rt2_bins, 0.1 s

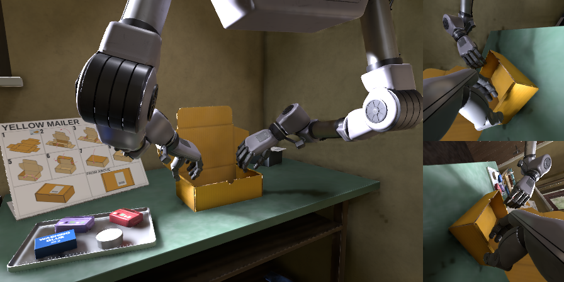R 310 -63 856, 51 12 -85, -17 98 3, 31, tips 15 23 124, 23 70 125, 5 70 125, -13 70 121, -33 70 110. L 269 172 863, 49 4 -87, -16 99 -4, 32, tips 15 -24 124, 23 -71 125, 5 -70 125, -13 -69 122, -33 -70 109. Base. Camera -532 334 1109, 94 -29 -17, -30 -95 -3

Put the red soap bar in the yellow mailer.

0 125 126 135 131 141 129 137 128 126 128 129 130 128 128 130 128 127 130 128 127 130 128 125 131 135 121 140 129 135 128 131 128 129 126 128 128 126 128 127 126 128 127 125 128 128 128 128
